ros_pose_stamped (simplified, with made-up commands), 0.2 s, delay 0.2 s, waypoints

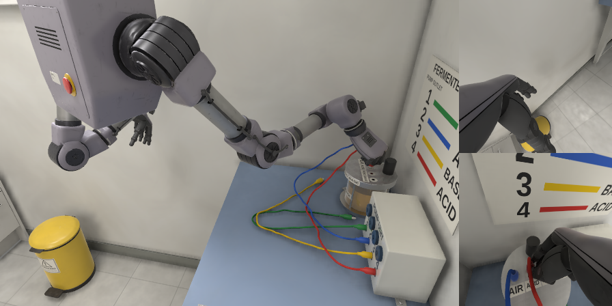R 635 -444 175, 42 8 -90, -9 -99 -13, 0, tips 12 35 126, 21 58 128, 5 43 122, -12 43 56, -28 41 51. L 211 307 154, -47 -2 -88, -78 -47 42, 96, tips 15 12 123, 26 -105 124, 5 -106 125, -16 -106 122, -40 -102 103. Base. Camera -289 -712 713, 61 62 -50, 70 -72 -4
right_pose: {position: {x: 0.6352, y: -0.4442, z: 0.1750}, orientation: {x: -0.974, y: 0.060, z: -0.212, w: 0.055}}
right_gripper: {position: 0.0002}
right_thumb: {thumb_x: 0.0124, thumb_y: 0.0351, thumb_z: 0.1256}
right_index: {index_x: 0.0213, index_y: 0.0578, index_z: 0.1276}
right_middle: {middle_x: 0.0050, middle_y: 0.0427, middle_z: 0.1219}
right_ring: {ring_x: -0.0118, ring_y: 0.0435, ring_z: 0.0555}
right_little: {little_x: -0.0279, little_y: 0.0407, little_z: 0.0506}
left_pose: {position: {x: 0.2111, y: 0.3067, z: 0.1537}, orientation: {x: 0.832, y: -0.499, z: -0.205, w: 0.132}}
left_gripper: {position: 0.0960}
left_thumb: {thumb_x: 0.0150, thumb_y: 0.0120, thumb_z: 0.1231}
left_index: {index_x: 0.0259, index_y: -0.1054, index_z: 0.1244}
left_middle: {middle_x: 0.0050, middle_y: -0.1062, middle_z: 0.1253}
left_ring: {ring_x: -0.0161, ring_y: -0.1063, ring_z: 0.1217}
left_little: {little_x: -0.0397, little_y: -0.1020, little_z: 0.1032}
base: {forward: 0.0000, left: 0.0000, turn_left: 0.000}

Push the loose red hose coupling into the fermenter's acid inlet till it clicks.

right_pose: {position: {x: 0.6345, y: -0.4472, z: 0.1741}, orientation: {x: -0.974, y: 0.062, z: -0.211, w: 0.059}}
right_gripper: {position: 0.0000}
right_thumb: {thumb_x: 0.0171, thumb_y: 0.0635, thumb_z: 0.1153}
right_index: {index_x: 0.0194, index_y: 0.0378, index_z: 0.1207}
right_middle: {middle_x: 0.0050, middle_y: 0.0398, middle_z: 0.1201}
right_ring: {ring_x: -0.0116, ring_y: 0.0426, ring_z: 0.0555}
right_little: {little_x: -0.0277, little_y: 0.0408, little_z: 0.0506}
left_pose: {position: {x: 0.2108, y: 0.3068, z: 0.1536}, orientation: {x: 0.832, y: -0.499, z: -0.205, w: 0.128}}
base: {forward: -0.0003, left: -0.0004, turn_left: 0.000}
